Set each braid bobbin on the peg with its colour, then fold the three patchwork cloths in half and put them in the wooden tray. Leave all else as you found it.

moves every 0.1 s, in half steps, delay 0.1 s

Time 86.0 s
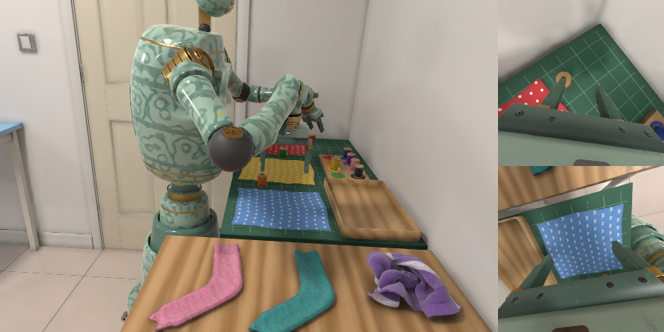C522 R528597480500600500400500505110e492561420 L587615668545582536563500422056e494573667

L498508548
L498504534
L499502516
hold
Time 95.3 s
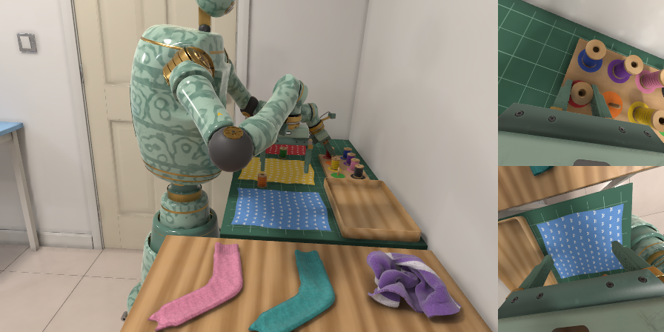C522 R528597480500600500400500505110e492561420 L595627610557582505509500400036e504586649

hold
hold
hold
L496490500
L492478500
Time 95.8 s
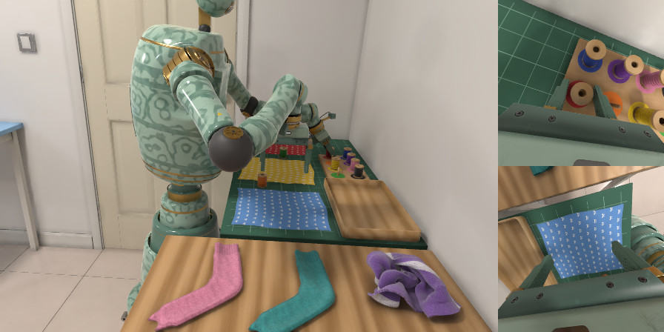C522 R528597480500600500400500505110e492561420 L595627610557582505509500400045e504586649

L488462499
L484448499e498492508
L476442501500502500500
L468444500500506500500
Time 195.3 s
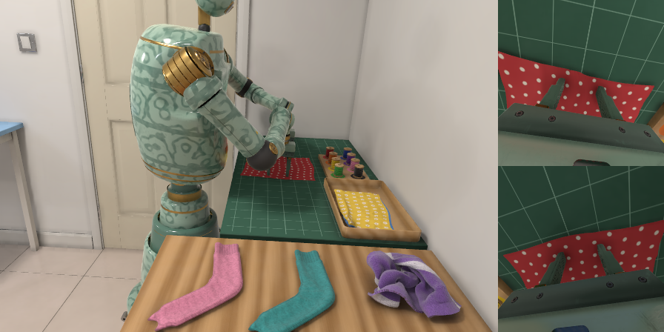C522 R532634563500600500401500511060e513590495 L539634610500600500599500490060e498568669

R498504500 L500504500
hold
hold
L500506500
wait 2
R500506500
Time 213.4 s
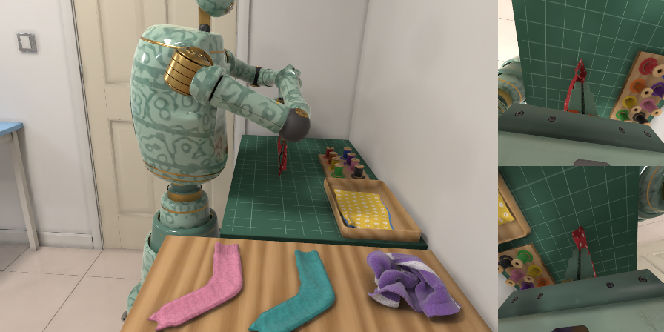C522 R535599554500600501401500510002e532564485 L542599601500600500599500490002e511555667

R510474450498500496500 L510476452500500496500
R513482447498498494500 L511482448500498494500
R515490443498498494500e493496448 L511488444500498494500
R517492441498498494500e489502445 L513492443500498494500
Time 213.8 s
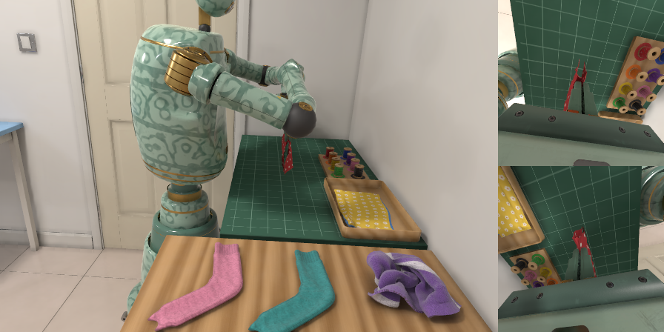C522 R538594544503600500400503509002e534558475 L544594591503600500600497491002e520553660

R515494439498498494500e487502443 L513494441500500492500
R515494439498498492500e485498443 L513496441500500492500
R515494439498500492500e483498445 L513496441500498492500
R515494439498500494500e481500447 L513494441498498494500
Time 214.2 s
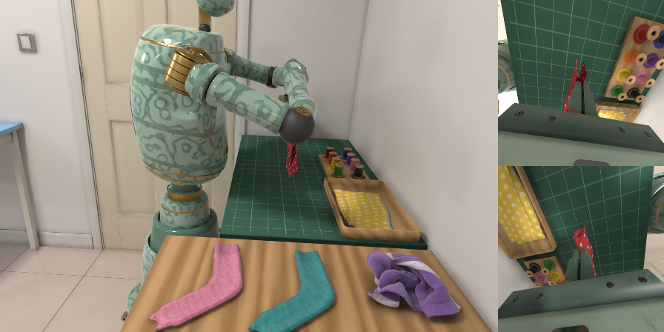C522 R541593531508600500401508508002e531559463 L547593578508600500599492491002e529553650

R517494439498500494500e479502449 L511494440498500494500
R517494439498498494500e475500447 L513494441500500492500
R515494439498498492500e472502451 L513494441500498492500
R515494441498500492500e470504454 L511496440500498492500
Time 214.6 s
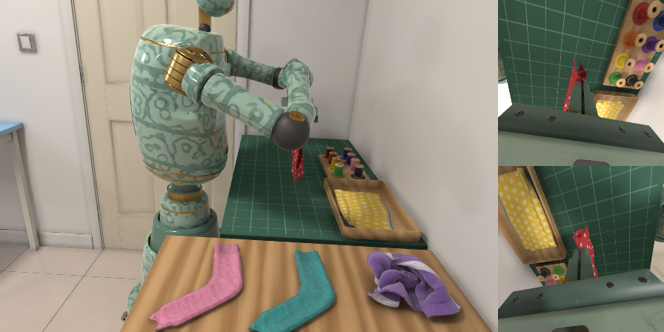C522 R545591519512599500401512507002e526559452 L549592566513599500599487492002e536552638

R515494441496500494500e470504454 L513496441498498492500
R517494439496498494500 L513494441498498492500
R517494439498498492500 L511496440500498494500
R515492441498500492500 L511494440500500494500e513500441
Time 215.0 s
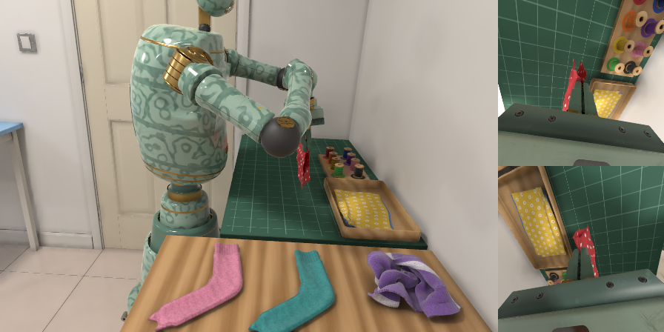C522 R548590506517598499402517506002e520560442 L552591553518598500598482494002e540551626

R515492441498500494500 L511494440498500492500e509504440
R515492441498498492500 L511494440498498492500e507500442
R515494441498498492500 L513496441500498492500e507496440
R515494439498500492500 L513494441500500492500e505498442
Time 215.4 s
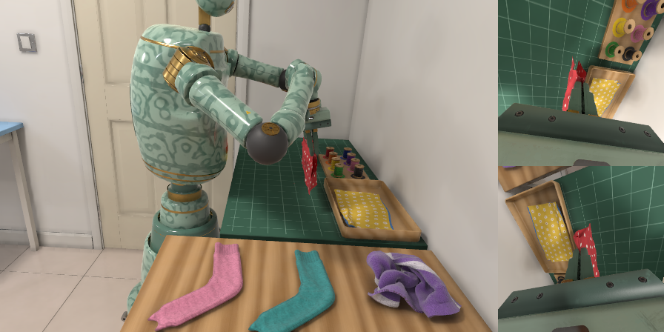C522 R552589494523597500403523505002e512562434 L555589541522598499597478495002e542551614

R515496445498500494500 L511496446500500494500
R512494455 L508496456498498494500
R508496468498500496500 L506498468
R505496478 L503498478500500496500
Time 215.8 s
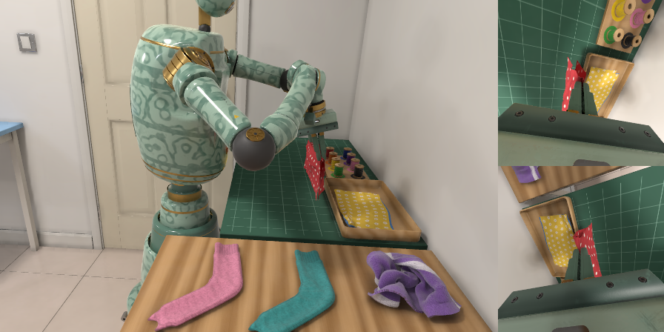C522 R555588483526597499404526505002e504563428 L557589530526597499596474495002e543550603

L502498490
R500498496
hold
hold
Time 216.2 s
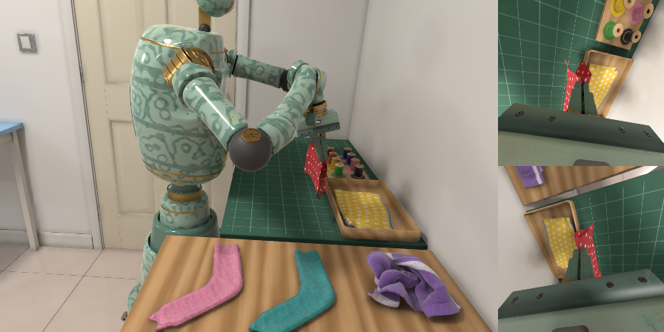C522 R555588481527596499404527505002e502563427 L557588528527596500596473495002e543549600

hold
hold
hold
hold
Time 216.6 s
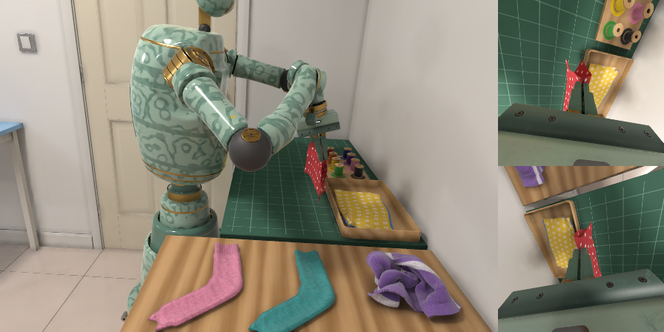C522 R555588481527596499404527505002e502563427 L557588528527596500596473495002e543550600

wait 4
R506500500500500498500 L508500500500500498500
R516500499498500496500e501514510 L518500499500500496500
R530498496498500492500e503520516 L530500496498500492500
R540498494499500488500e505524518 L540500494499500490500
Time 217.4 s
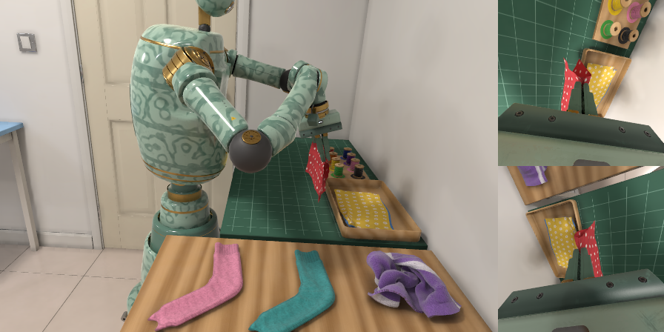C522 R558588481529596499404529504002e503565428 L560588528529596499596471495002e543550600

R550498493499500486500e507528522 L550500493499498488500
R561498491499500484500e509532528 L561498491499498484500
R565496491499500482500e510532533 L567498491499500482500
R565498491499500482500e510532533 L565498491499500482500
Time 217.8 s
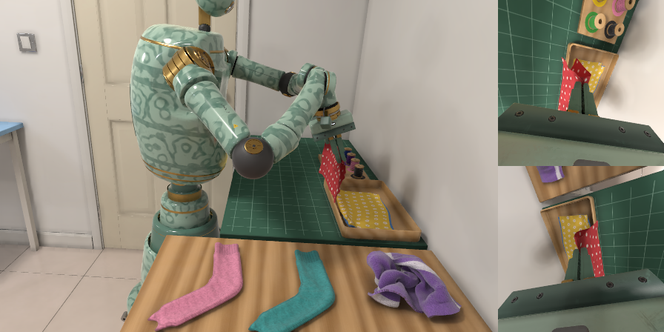C522 R569588479538593499407538504002e504570433 L571588526538592499592462496002e542552598

R565498491499500482500e510528535 L567498489499500484500
R565496491499502482500e510524533 L567498489499500484500
R565496491499502482500e510518531 L565498489499500482500
R565496491499500482500e511514527 L565496491499500482500
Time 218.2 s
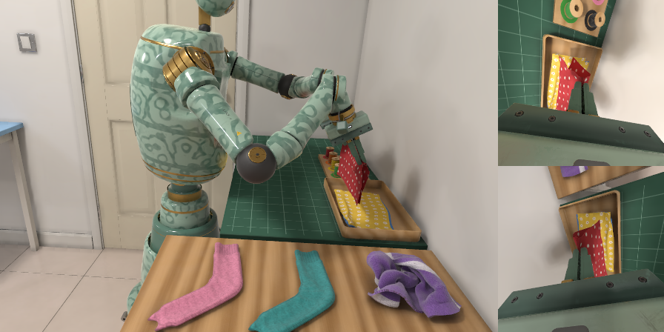C522 R582588477548588498413548504002e506576439 L585588524548588498588452496002e541554595

R565496491499500482500 L565496491499500482500
R564496493499500482500 L565498489499500482500
R562498493499500482500 L565500491497500482500
R562502493499500482500 L563504491497500482500
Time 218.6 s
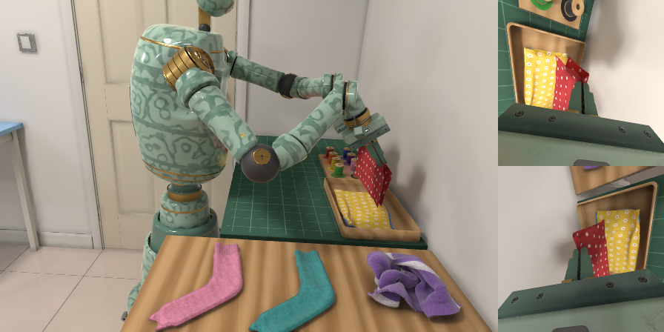C522 R596587475558582497419558504002e509577444 L598588522558582498581442497002e541553591

R558508495499500486500 L558510493499502486500
R554514497 L554516493
R546520498500500496500 L548522494
R538522498 L538524498500500498500
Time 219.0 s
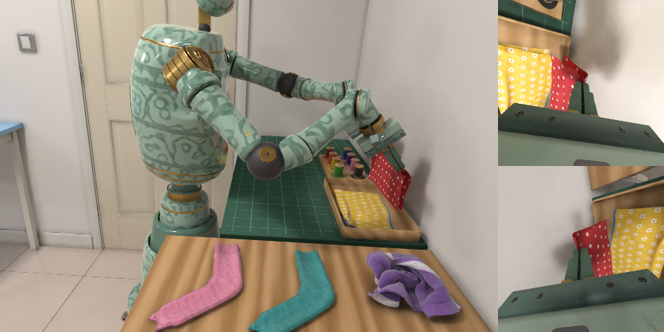C522 R608590474563577497423563503002e512577448 L610590521564577497577436497002e540552586

R526516499 L526518499
R518510501 L516512499
R508504502500500498500 L508506500
hold
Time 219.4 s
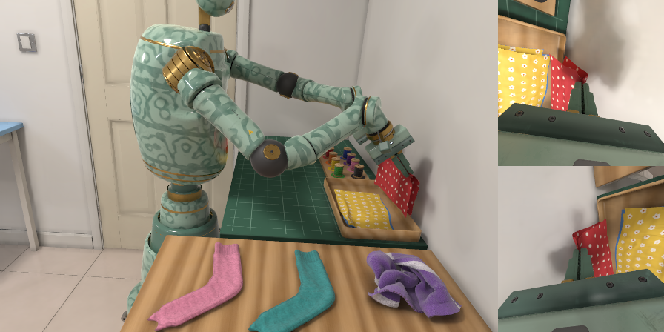C522 R613594474564577497423564504002e515576450 L616594520564577497577436497002e539551582

hold
hold
hold
L500500500
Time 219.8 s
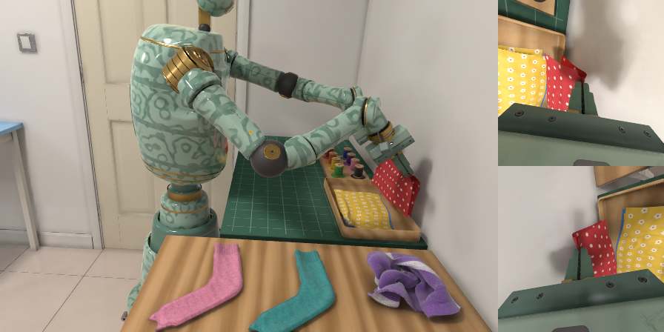C522 R613594474564577497424564503002e515576451 L616594520564577497577436496002e539551582

hold
hold
hold
hold
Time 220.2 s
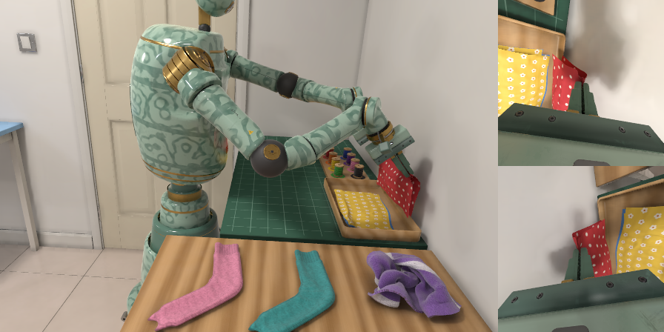C522 R613594474564577497424564504002e515576451 L616594520564577497577436497002e539551581

hold
hold
hold
hold
